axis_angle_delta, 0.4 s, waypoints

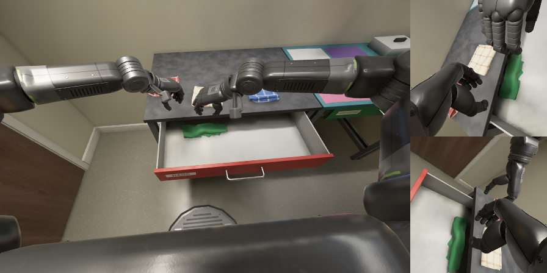R 453 -54 977, 19 0 -98, 31 95 6, 38, tips 15 21 124, 21 74 125, 4 74 125, -12 74 122, -28 76 109. L 522 75 967, 8 3 -100, -71 70 -4, 38, tips 15 -21 124, 21 -73 126, 4 -73 125, -12 -74 122, -28 -76 110. Base. Head -5 56. Camera 61 -10 1412, 55 -5 -83, -9 -100 0

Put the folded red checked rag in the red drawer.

right position: 0.7 0.3 -0.3; rotation: 0.09 0.67 -0.74 0.7; gripper: 3.8; thumb: 0.0 0.0 0.0; index: 0.0 0.0 0.0; little: 0.0 0.0 0.0
left position: 0.7 0.3 -0.4; rotation: -0.48 0.24 0.84 0.7; gripper: 3.8; thumb: 0.0 0.0 0.0; index: 0.0 0.0 0.0; middle: 0.0 0.1 0.0; ring: 0.0 0.0 0.0; little: 0.0 0.0 0.0
base: 8.6 3.4 0.0
head: 0.2 0.0
